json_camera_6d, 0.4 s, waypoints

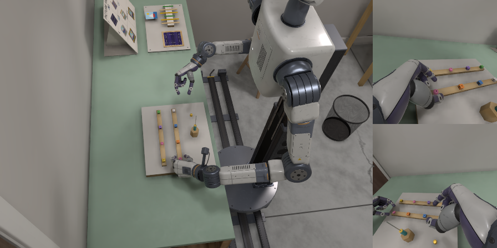R -12 -149 1536, 0 99 15, -100 0 -5, 19, tips 15 23 124, 15 70 125, 6 43 75, -9 40 66, -21 39 59. L -27 148 1481, -12 -28 95, 99 -9 10, 19, tips 15 -23 124, 15 -71 125, 6 -43 74, -10 -40 66, -22 -39 60. Base. Camera 1388, 3 -55 -83
{"right": {"position": [-0.012, -0.149, 1.536], "rotation": [0.046, 0.147, -0.988, -0.999, 0.004, -0.046], "gripper": 0.019, "thumb": [0.015, 0.023, 0.124], "index": [0.015, 0.070, 0.125], "middle": [0.006, 0.043, 0.075], "ring": [-0.009, 0.040, 0.066], "little": [-0.021, 0.039, 0.059]}, "left": {"position": [-0.027, 0.148, 1.481], "rotation": [-0.054, -0.957, -0.286, 0.991, -0.087, 0.103], "gripper": 0.019, "thumb": [0.015, -0.023, 0.124], "index": [0.015, -0.071, 0.125], "middle": [0.006, -0.043, 0.074], "ring": [-0.010, -0.040, 0.066], "little": [-0.022, -0.039, 0.060]}, "base": [0.000, 0.000, 0.000]}

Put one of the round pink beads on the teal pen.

{"right": {"position": [-0.012, -0.149, 1.535], "rotation": [0.047, 0.146, -0.988, -0.999, 0.004, -0.047], "gripper": 0.019, "thumb": [0.015, 0.023, 0.124], "index": [0.015, 0.071, 0.125], "middle": [0.006, 0.043, 0.075], "ring": [-0.009, 0.040, 0.066], "little": [-0.021, 0.039, 0.059]}, "left": {"position": [-0.028, 0.159, 1.497], "rotation": [-0.054, -0.957, -0.285, 0.991, -0.086, 0.103], "gripper": 0.010, "thumb": [0.015, -0.030, 0.124], "index": [0.015, -0.066, 0.125], "middle": [0.006, -0.044, 0.075], "ring": [-0.010, -0.040, 0.066], "little": [-0.021, -0.039, 0.059]}, "base": [0.000, 0.000, 0.000]}
